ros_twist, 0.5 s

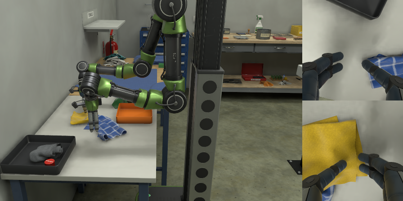R 527 -191 36, -1 0 -100, 11 -99 0, 21, tips 0 -20 145, 12 19 146, -12 19 146. L 402 179 113, -1 0 -100, 25 -97 0, 35, tips 0 26 145, 12 -25 147, -12 -25 146. Base. Camera 141 1305 686, 0 -93 -37, -100 -1 1

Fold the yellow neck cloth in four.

right_twist: {linear: {x: 0.001, y: 0.004, z: -0.019}, angular: {x: 0.00, y: -0.02, z: 0.02}}
right_gripper: {position: 0.021}
right_thumb: {thumb_x: 0.000, thumb_y: 0.000, thumb_z: 0.000}
right_index: {index_x: 0.000, index_y: 0.000, index_z: 0.000}
right_middle: {middle_x: 0.000, middle_y: 0.000, middle_z: 0.000}
left_twist: {linear: {x: 0.000, y: 0.000, z: 0.000}, angular: {x: 0.00, y: 0.00, z: 0.00}}
left_gripper: {position: 0.035}
left_thumb: {thumb_x: 0.000, thumb_y: 0.000, thumb_z: 0.000}
left_index: {index_x: 0.000, index_y: 0.000, index_z: 0.000}
left_middle: {middle_x: 0.000, middle_y: 0.000, middle_z: 0.000}
cmd_vel: {linear: {x: 0.000, y: 0.000}, angular: {z: 0.000}}
